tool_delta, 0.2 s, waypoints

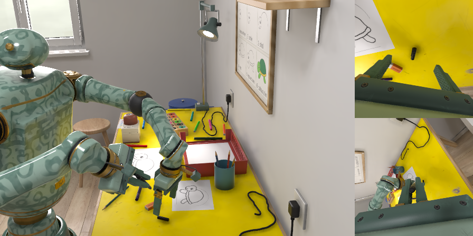R -106 479 853, 57 65 50, -20 71 -68, 9. L -72 697 1090, -18 98 10, -46 0 -89, 100. Base. Camera 769, -2 35 94, 100 4 0

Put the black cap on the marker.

R500500500500500500491 L500501500 B500500500
